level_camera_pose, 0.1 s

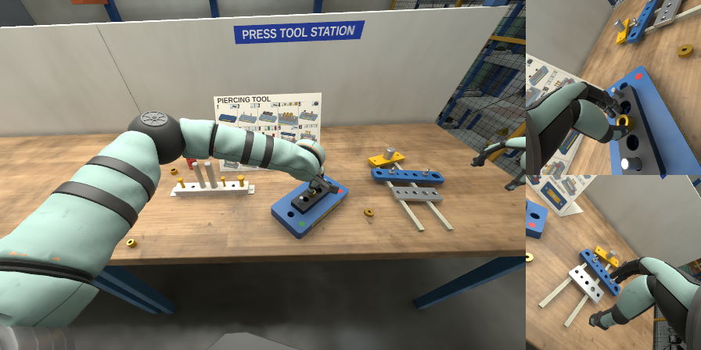R 511 296 304, -1 100 0, -2 0 100, 64, tips 13 1 104, 20 78 105, 6 78 105. L 144 430 392, 0 100 0, -53 1 -85, 21, tips 12 -22 104, 20 -55 106, 5 -56 105. Base. Camera 517, -2 68 73, 100 3 0
R628574326499600500498500600064t500500500i500500500m500500500 L536607348500600500447501415021t500500500i500500500m500500500 B500500500

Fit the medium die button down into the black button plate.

L536607348500600500447500415000t504465484i497519493m499517493
